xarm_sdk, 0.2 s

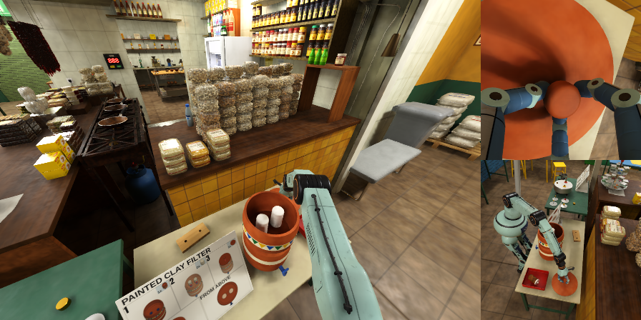R 631 -385 62, 33 -24 -91, -13 -97 21, 24, tips 0 -21 145, 20 13 146, -14 7 146. Base. Camera 53 175 889, 75 -31 -58, -38 -92 0
arm.set_servo_cartesian([630.8, -385.1, 62.1, 167.1, -20.9, -3.1])
arm.set_gripper_position(146)
arm.move_thumb(0.0, -21.1, 145.0)
arm.move_index(20.0, 12.8, 145.6)
arm.move_middle(-14.3, 6.6, 145.6)
base.move(0.0, 0.0, 0.0)

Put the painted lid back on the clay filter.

arm.set_servo_cartesian([629.7, -382.5, 107.1, 167.0, -21.1, -3.1])
arm.set_gripper_position(59)
arm.move_thumb(0.0, 2.1, 132.8)
arm.move_index(-8.0, -6.2, 126.6)
arm.move_middle(15.2, -7.9, 123.5)
base.move(0.1, 0.3, 0.0)
